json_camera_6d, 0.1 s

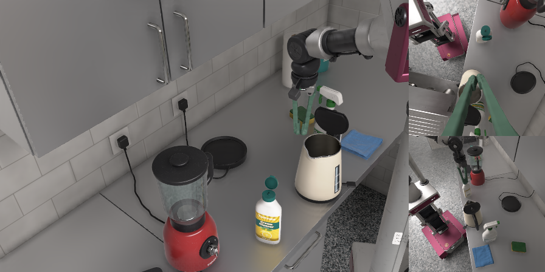R 276 -21 1274, 7 79 61, -95 -13 28, 0. Camera 1123, -8 -79 -61
{"arm": {"position": [0.276, -0.021, 1.274], "rotation": [-0.299, 0.598, -0.744, -0.951, -0.126, 0.281], "gripper": 0.000}}

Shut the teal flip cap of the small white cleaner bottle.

{"arm": {"position": [0.258, 0.021, 1.300], "rotation": [-0.323, 0.599, -0.732, -0.944, -0.146, 0.297], "gripper": 0.000}}
